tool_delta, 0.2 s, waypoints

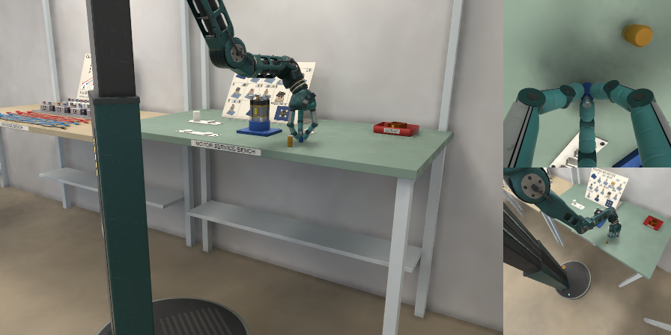R 176 289 1486, 0 100 0, -86 0 51, 10, tips 0 -13 151, 11 6 150, -12 7 151. Base. Camera 1166, 0 26 96, 100 0 0

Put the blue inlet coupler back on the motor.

R500500486500500500490t500512494i484491490m517491489 B500500500
